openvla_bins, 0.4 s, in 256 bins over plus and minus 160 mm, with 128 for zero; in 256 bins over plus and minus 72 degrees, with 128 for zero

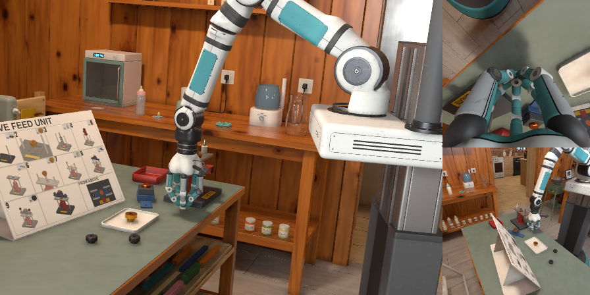R -112 160 1675, -8 97 22, -94 -14 32, 14, tips 0 -14 147, 13 -5 146, 8 12 146, -9 13 146, -14 -5 146. Camera 565, 8 -97 -22

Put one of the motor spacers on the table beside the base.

128 129 128 128 128 128 1 128 128 128 128 128 128 128 128 128 128 128 128 128 128 128
